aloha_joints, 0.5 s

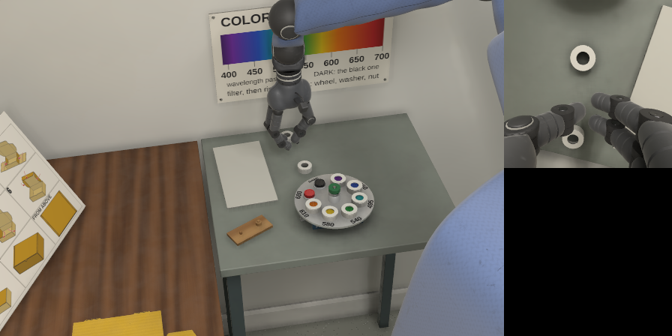R joints 106 18 -116 83 -71 17 71, 875 -67 60, 0 0 -100, 12 99 0, 4, tips 0 -14 176, 15 13 178, -15 12 178. Torso joints 651. Camera -438 681 1226, 69 -33 -64, -47 -88 -5
[1.849, 0.321, -2.028, 1.447, -1.235, 0.299, 1.237, 0.03, 0.000, -0.014, 0.176, 0.015, 0.013, 0.178, -0.015, 0.012, 0.178, 0.651]

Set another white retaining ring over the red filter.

[1.816, 0.288, -2.055, 1.258, -1.241, 0.342, 1.138, 0.23, 0.000, -0.030, 0.176, 0.015, 0.028, 0.178, -0.015, 0.028, 0.178, 0.651]
